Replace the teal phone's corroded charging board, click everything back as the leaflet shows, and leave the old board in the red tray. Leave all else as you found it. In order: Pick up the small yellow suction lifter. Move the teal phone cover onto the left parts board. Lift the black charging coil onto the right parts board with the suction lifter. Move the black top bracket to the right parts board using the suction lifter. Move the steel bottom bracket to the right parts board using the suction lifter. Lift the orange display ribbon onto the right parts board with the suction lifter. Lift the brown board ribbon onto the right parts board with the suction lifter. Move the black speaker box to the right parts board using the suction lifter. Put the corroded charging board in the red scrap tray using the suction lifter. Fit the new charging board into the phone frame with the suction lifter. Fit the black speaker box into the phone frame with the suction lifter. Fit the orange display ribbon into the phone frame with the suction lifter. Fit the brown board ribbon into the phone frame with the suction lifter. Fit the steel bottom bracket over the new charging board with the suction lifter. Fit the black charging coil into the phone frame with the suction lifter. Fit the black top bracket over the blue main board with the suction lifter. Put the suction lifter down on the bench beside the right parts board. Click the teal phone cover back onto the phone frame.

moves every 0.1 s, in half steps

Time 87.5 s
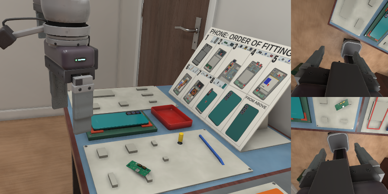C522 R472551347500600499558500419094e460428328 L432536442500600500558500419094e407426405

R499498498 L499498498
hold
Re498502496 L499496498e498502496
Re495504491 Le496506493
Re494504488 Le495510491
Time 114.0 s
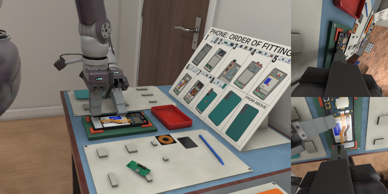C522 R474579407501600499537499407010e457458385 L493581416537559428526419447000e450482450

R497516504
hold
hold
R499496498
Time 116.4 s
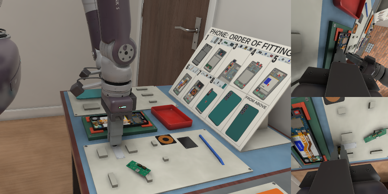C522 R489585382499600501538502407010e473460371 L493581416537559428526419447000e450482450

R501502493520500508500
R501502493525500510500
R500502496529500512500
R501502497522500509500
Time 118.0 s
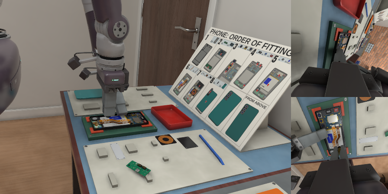C522 R483575404499600504537504407010e463455378 L493581416537559428526419447000e450482450

R488518538491500496500
R495516516495500498500 L499506498501500502500
R497510504
hold
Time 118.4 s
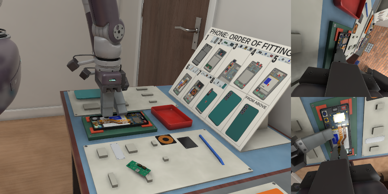C522 R482579407500600500537500407010e462458384 L493581416537559428527419448000e450483450

hold
hold
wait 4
R502506499
R503512501500502500500
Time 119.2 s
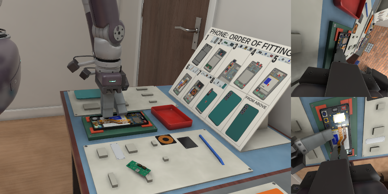C522 R482579407500600500537500407010e462459384 L493581416537559428527419448000e450483450

R500512500
R499508498
R500504500
R500504500
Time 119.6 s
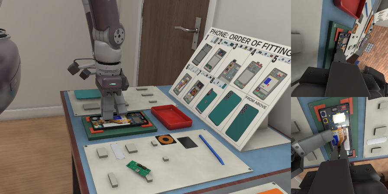C522 R482581407500600500536500407010e463460385 L493581416537559428527419448000e450483450

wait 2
R500498500
R500490500
R500480500
R499474498
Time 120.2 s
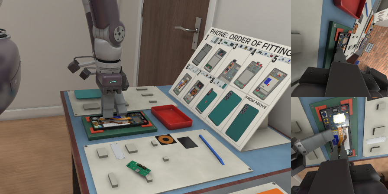C522 R482579407500600500536500407010e462459384 L493581416537559428527419448000e450483450

R499482498
hold
hold
R499500498
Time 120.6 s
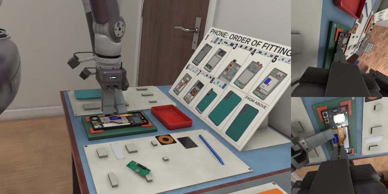C522 R482577407500600500536500407010e462457383 L493581416537559428527419448000e450483450

R502498495
R515496481
R532494466
R553496453
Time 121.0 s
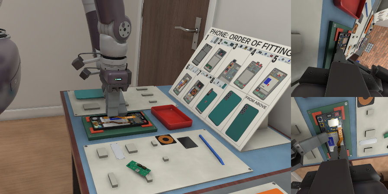C522 R487576402499600501536501407010e464457380 L493581416537559428527419448000e450483450

R569498445
R578500445
R581504448
R582506449
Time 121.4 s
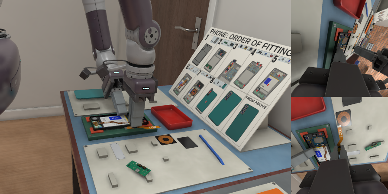C522 R504577391499600501536501407010e474459372 L493581416536559428527419448000e450483450

R581506452
R582510454498500496500
R580514455
R575518458
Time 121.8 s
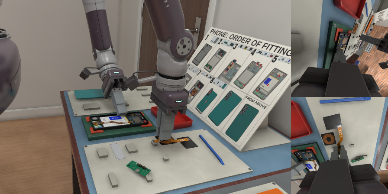C522 R522579381499600501536501407010e484464366 L493581416536559428527419448000e450483450

R563520466
R543520478
R523520488
R509516495
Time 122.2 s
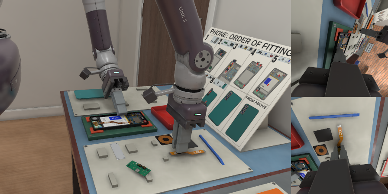C522 R530584376500600500536500407010e490471363 L493581416536559428527419448000e450482450

R502512499498500501500
R501506502495500512500
R501504502492500524500
R503504501490500530500
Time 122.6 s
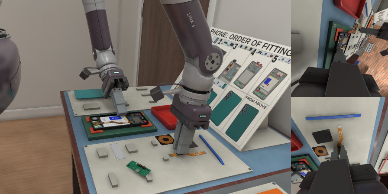C522 R530584377488599496536500407010e493475364 L493581416537559428527419448000e450483450

R503504501489500528500
R500504500493500517500
R497504499496500506500
hold
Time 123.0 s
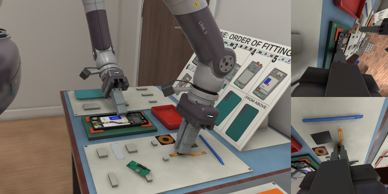C522 R531584377478597491536500407010e496481365 L493581416536559428527419448000e450483450

R497504499
R497502499
R497494499
R496484502
R489472510501500497500
